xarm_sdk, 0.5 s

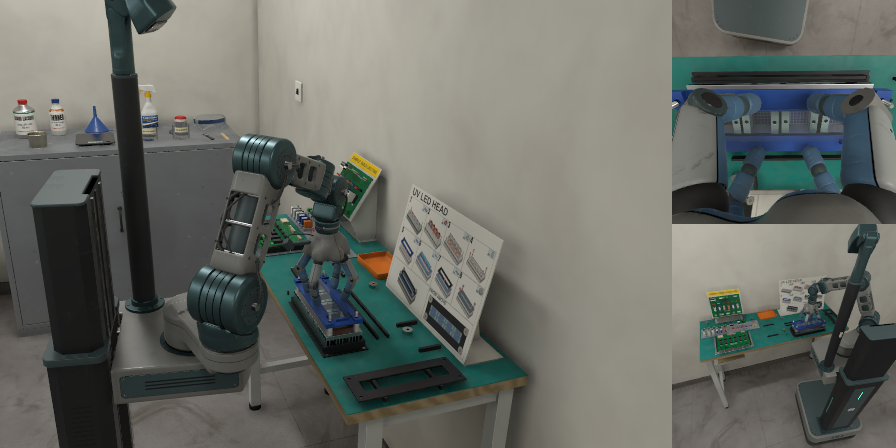R 368 149 94, 0 0 -100, 60 80 0, 76, tips 0 -48 158, 48 0 158, 0 47 158, -48 0 158. Base. Camera 92 -1200 792, 20 91 -36, 98 -20 3
arm.set_servo_cartesian([367.9, 148.7, 93.9, 179.7, -0.1, 143.3])
arm.set_gripper_position(403)
arm.move_thumb(0.0, -47.8, 157.9)
arm.move_index(47.9, 0.0, 157.8)
arm.move_middle(0.0, 47.3, 157.5)
arm.move_ring(-48.0, 0.0, 157.7)
base.move(0.0, 0.0, 0.0)

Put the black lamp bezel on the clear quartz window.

arm.set_servo_cartesian([367.9, 148.9, 127.0, 179.7, -0.1, 143.3])
arm.set_gripper_position(404)
arm.move_thumb(0.0, -47.9, 157.3)
arm.move_index(47.6, 0.0, 157.8)
arm.move_middle(0.0, 47.4, 157.5)
arm.move_ring(-47.7, 0.0, 157.6)
base.move(0.1, 0.0, 0.0)
